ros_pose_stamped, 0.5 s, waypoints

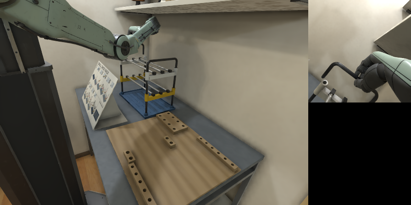R -332 714 380, -52 15 -84, -83 16 54, 8, tips 20 42 148, 31 69 150, 8 68 150, -13 52 68. Base. Camera 543 -35 524, -58 67 -46, 74 67 5
pose: {position: {x: -0.3322, y: 0.7136, z: 0.3802}, orientation: {x: 0.606, y: -0.744, z: -0.231, w: 0.163}}
gripper: {position: 0.0076}
thumb: {thumb_x: 0.0200, thumb_y: 0.0420, thumb_z: 0.1485}
index: {index_x: 0.0308, index_y: 0.0691, index_z: 0.1497}
middle: {middle_x: 0.0079, middle_y: 0.0683, middle_z: 0.1500}
ring: {ring_x: -0.0134, ring_y: 0.0518, ring_z: 0.0676}
base: {forward: 0.0000, left: 0.0000, turn_left: 0.000}

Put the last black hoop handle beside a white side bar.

pose: {position: {x: -0.3313, y: 0.7321, z: 0.3777}, orientation: {x: 0.600, y: -0.754, z: -0.218, w: 0.155}}
gripper: {position: 0.0000}
thumb: {thumb_x: 0.0217, thumb_y: 0.0592, thumb_z: 0.1426}
index: {index_x: 0.0291, index_y: 0.0602, index_z: 0.1466}
middle: {middle_x: 0.0073, middle_y: 0.0605, middle_z: 0.1462}
ring: {ring_x: -0.0134, ring_y: 0.0519, ring_z: 0.0676}
